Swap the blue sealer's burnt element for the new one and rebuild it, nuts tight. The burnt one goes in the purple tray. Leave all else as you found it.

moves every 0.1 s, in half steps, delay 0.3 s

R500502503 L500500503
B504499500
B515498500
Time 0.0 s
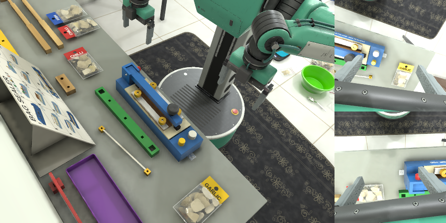C553 R497666462500600500573500431110e447625540 L572642378500600499573500431110e665602385

R497502500 B528496500
B538495500
B544494500
B545494500
B539495500
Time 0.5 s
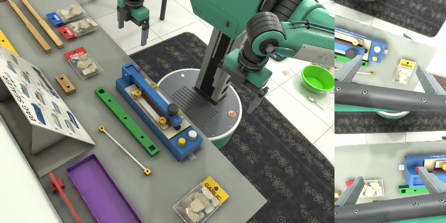C553 R489666455500600500573500431110e439625533 L564642372500600500573500431110e656602378

B530496500
B517498500
hold
hold
hold
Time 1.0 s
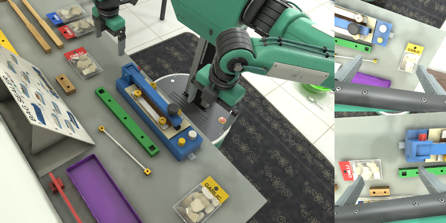C553 R474666443500600500573500431110e424625521 L548642359500600500573500431110e642602366

hold
hold
hold
hold
hold
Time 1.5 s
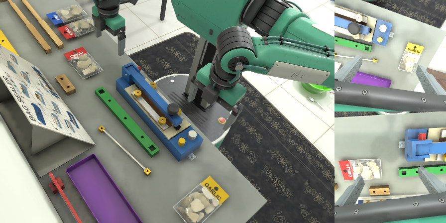C553 R474666444500600500573500431110e424625521 L549642360500600500573500431110e641602366

hold
hold
R521502498500502500460 L483502528500522500460
R548502495500506500460 L466500555500546500460
R572504490500510500460 L450500579500566500460
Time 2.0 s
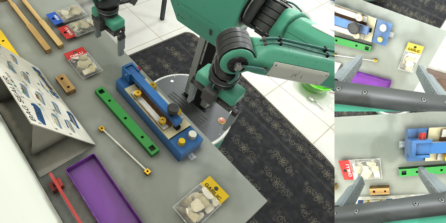C553 R474666444500600500573500431110e424625521 L549642360500600500573500431110e642602366

R586508486500512500460 L438502595500582500472e429476492
R591514486500512500470 L432512601500588500500e419476494
R584522488500510500500 L435524601501590501500e413488494
R555532493499508499500 L441548592501590501500e415504493
R527538497 L450572579500590500500e419520491
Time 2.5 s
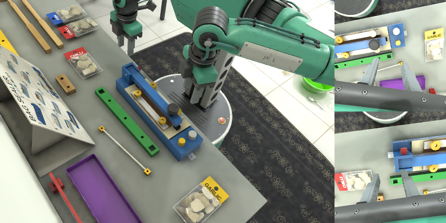C553 R494668440500600501566501425034e429624505 L534643381500600500515500401045e626598364

R509526502 L463594558500590500500e434536489
L476604538501584501500
L491592519501562501500
L499570507500538500500
L500538503500518500500
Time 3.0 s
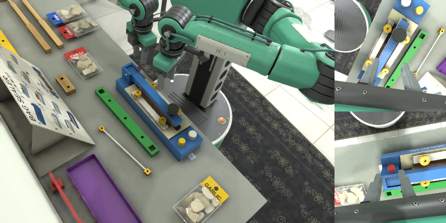C553 R502674439500600500563500423034e432627499 L522664400500600500435500424045e607605361

hold
hold
hold
hold
hold
hold
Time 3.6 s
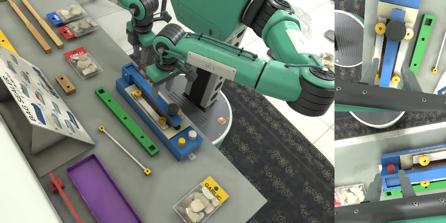C553 R502674439500600500563500423034e432627499 L522673400500600500423500437045e605611360

R500504503
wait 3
R501524501 L501528501
R503548500 L502554504499502501500e496518496
R503558500 L500564503e493522496
R501554501 L500558503e493524496
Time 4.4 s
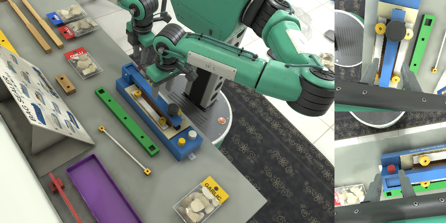C553 R502675439500600500563500423034e432628499 L521674400500600500423500437045e605612359

R500538503 L502540504e493512499
R500520503 L502520504e499504499
R503508503499502501500 L500508503
hold
R501502501500500500500
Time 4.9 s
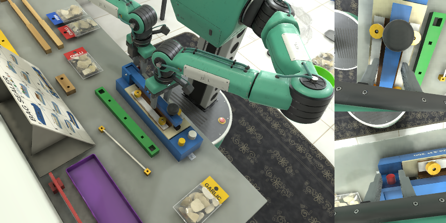C553 R502687439500600500563500423034e432635499 L522688401500600500422500437045e603617359

R499502501500500500466 L501500501500500500460
L501500501500500500460
L501500501500500500468
hold
hold
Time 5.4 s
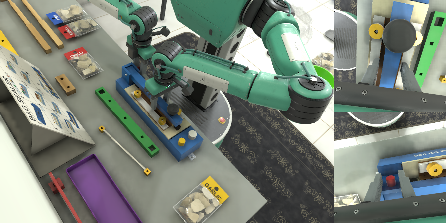C553 R502688439500600500563500422017e432635499 L522688401500600500422500437027e603617359

hold
hold
L500502503
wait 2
R507500507
R516500515
R531502525
R543502536
R549500542e506488484
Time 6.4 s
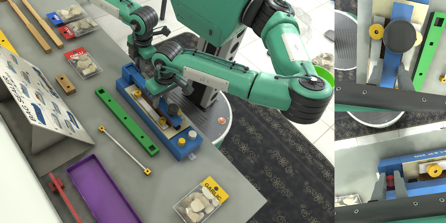C553 R504688440500600500563500422016e432635499 L522688401500600500422500437027e603617359

R546500539
R528496526
R506488511501500499500 L500498503
R480476517503500497500 L500476503
R456466533503500497500 L500452503
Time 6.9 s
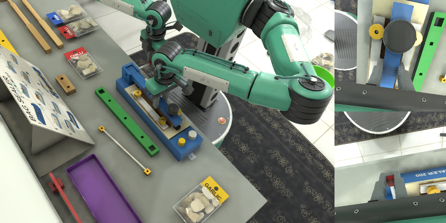C553 R514687449499600500563500422016e434634494 L522688401500600500422500437027e603618359

R432474554503500497500 L502440504e506464505
R412494566504500496500 L501440501500502500500e510464504
R411528568505500494500 L509450478500516500500e526478502
R422560559504500496500 L519462452500532500500e544492499
R450586541504500496500 L529474429500542500500e557504497
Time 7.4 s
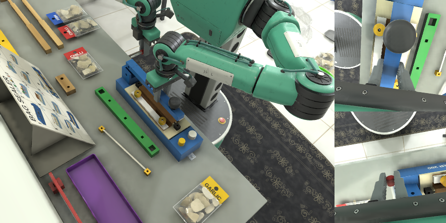C553 R500681459503600502563500422016e425631515 L522676401500600500422500438027e605612359

R473600524504500496500 L537486415501548501500e564512498
R489590512 L540494409501550501500e562514500
R499566504 L538498408500550500500e558512502
R501540501500500500500 L537502409499550501500
R501520501 L538506410499550501500
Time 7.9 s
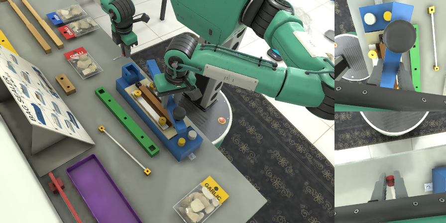C553 R487703469508600506563500422016e422644536 L530670381500600501403500474027e621614359

L538516413500550500500
R501502501 L536530416500552500500
L530550425500552500500e523520502
L525564437499550501500e516522501
L519580455499550501500e508524500
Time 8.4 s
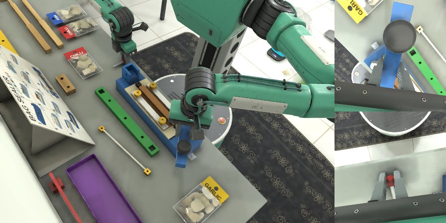C553 R487709469508600506563500422016e423647536 L540674356500600501403500523027e634620360

L514588470500550500500
L506584484500546500500
L504574496500538500500
L501564501500522500500
L500552503
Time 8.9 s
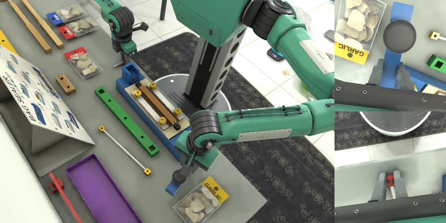C553 R487709469508600506563500422016e423647536 L545695343500600500424500565027e636628360

L500534503
L500516503
L500504503
hold
hold
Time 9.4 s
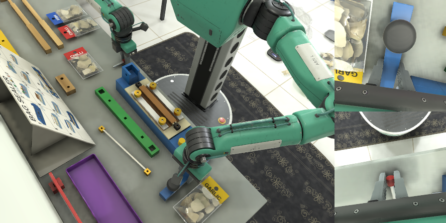C553 R487709469508600506563500422016e423647536 L545707343500600500431500572027e635633360

R500502503500500500518 L502502504501500499518
hold
hold
hold
R500502500
hold
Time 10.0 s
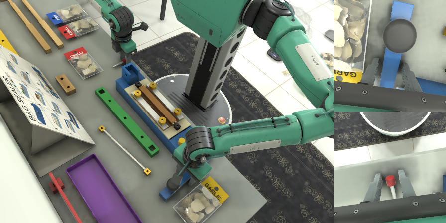C553 R487709469508600506563500422034e423647536 L545708343500600500431500572045e635633359

R501492501 L500490500500502500500
R500472503 L500472500500508500500e501482501
R500452500500506500503 L501458501499510501500e501474501
R504436496499518501500 L500454503500510500500e504480501
R512422481497530503500 L500464503500510500500e497488500
R522410461499540504500
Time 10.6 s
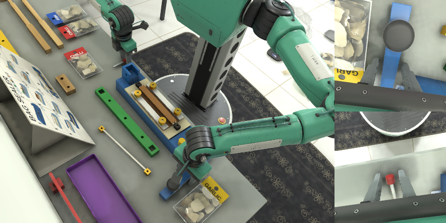C553 R487704469508599506562500422034e422644536 L545703343500600500433500575045e636630360

R535418437499544504500
R550438416497546506500 L501502501
R559466402499546504500
R562486397499546504500e545470373
R562500397500546506500e552478377 Le496498499
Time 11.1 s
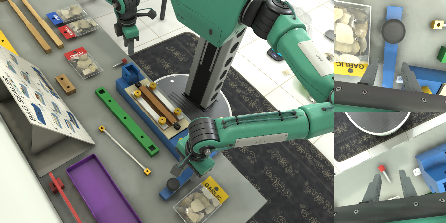C553 R493682458506600502533500405037e425633518 L545698343500600500437500578045e636628360

R562508399500546506500e558490385
R555520410497542506500e559496402
R542536430499536504500e549506428
R525540455497524503500
R509544484497510500500
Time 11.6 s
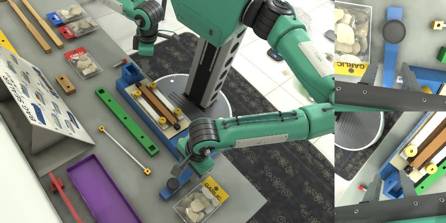C553 R511680429501600501489501401037e440629485 L545697343500600500437500578045e636628360

R500536503
R497518503
hold
hold
hold
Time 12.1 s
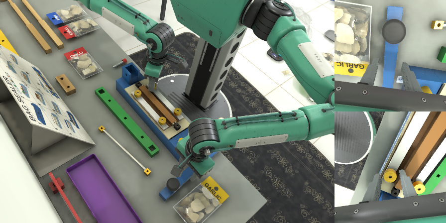C553 R515689421500600501474501403037e444633480 L545697343500600500437500578045e636629360

R502500504500452500463
R502500504500404500500
R500500503500388500500e499494499
R500500503500386500500
R500500503500386500500
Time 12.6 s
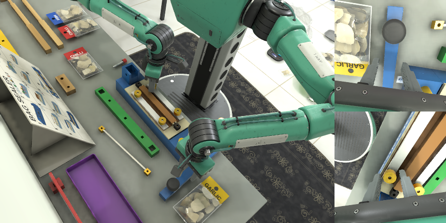C553 R516689421500600501510501401025e444634480 L545698343500600500437500578045e636629360

R500500503499386499500e500494500
R500500503499386499500
R500500503500386500500
R500500503500386500500
R501500501500386500500e499494499
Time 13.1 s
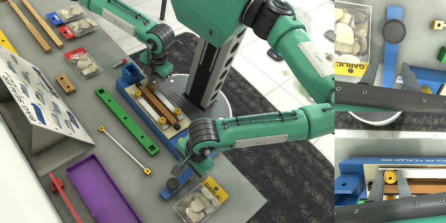C553 R516689421500600500588500453025e444633480 L545698343500600500437500578045e636629360

R501500501500386500500
R501500501500386500500
R501500501500386500500e499496499
R501500501501386499500
R501500501501386499500e499490501
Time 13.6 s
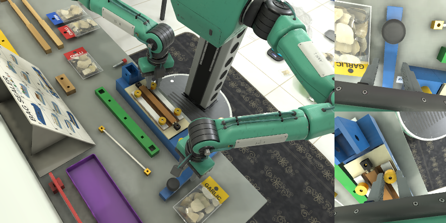C553 R516689421500600500582500557025e444633480 L545698343500600500437500578045e636629360

R501500501500386500500
R500500503500386500500
R500500503501386499500
R500500503501386499500
R500500503500386500500e500494500
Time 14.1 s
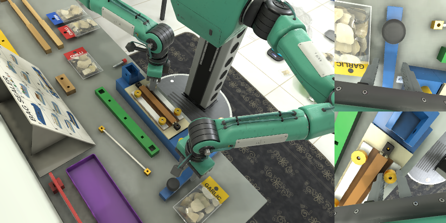C553 R515689421500600500487500599025e444633480 L545698343500600500437500578045e636629360

R500500503500386500500
R500500503500386500500
R500500503500386500500e500496497
R500500503500386500500
R500500503500386500500
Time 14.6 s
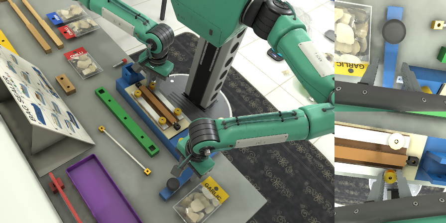C553 R516689421500600500406500534025e444633480 L545698343500600500437500578045e636628360

R500500503500394500500e499494499
R500500503500434500500
R500502503500476500500
hold
hold
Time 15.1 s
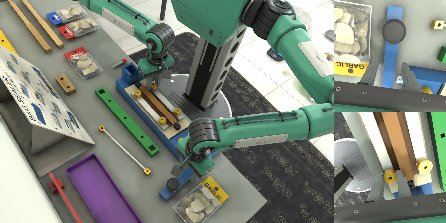C553 R516689421500600500422500438025e444633480 L545698343500600500437500578045e636628360

R500500503500550500512
R500500503500600500500e499496499
R500500503500616500500
R500502503500616500500e499496499
R500502503500616500500
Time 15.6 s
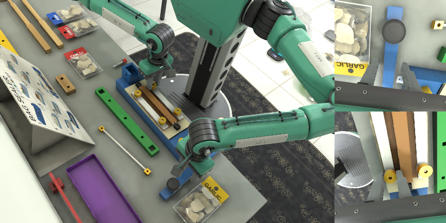C553 R516689421500600500410500456035e444633480 L545698343500600500437500578045e636628360

R500500503500618500500e499496499
R500502503500618500500
R500502503500616500500e499494499
R500502503499616501500
R499500501499616501500
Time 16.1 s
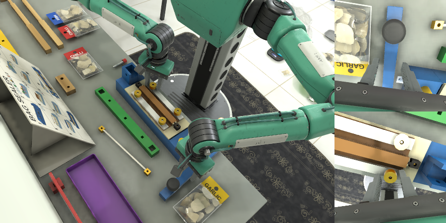C553 R516689421500600500421500562037e444633480 L545698343500600500437500578045e636629360

R500502503500616500500e499498499
R500502503500618500500
R500500503500618500500e500494497
R500500503500616500500
R500500503500616500500
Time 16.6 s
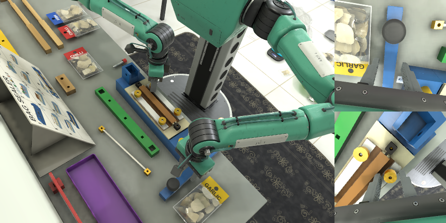C553 R516689421500600500521500598037e444633480 L545698343500600500437500578045e636629360

R500502503500616500500e499496499
R499502501500616500500
R499500501500616500500
R500502503500618500500e499496499
R500502503499618501500
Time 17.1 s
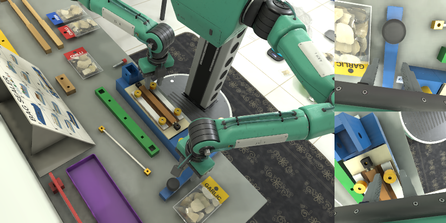C553 R516689421500600500597500524037e444633480 L545698343500600500437500578045e636628360

R500500503499616501500
R500500503499616499500e500496500
R500502503499616499500
R500502503500600500464
R500502503500518500500
